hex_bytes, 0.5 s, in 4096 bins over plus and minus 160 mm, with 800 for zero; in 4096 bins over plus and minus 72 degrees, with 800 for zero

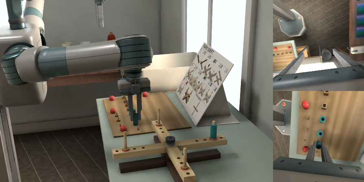R -30 629 1390, 0 100 0, 98 0 19, 21. L -220 328 2030, 0 100 0, -19 0 98, 128. Base. Camera 673, -1 34 94, 100 4 0

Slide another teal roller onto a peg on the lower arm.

79E80A57B800800800EC8800800800800800800000800800800
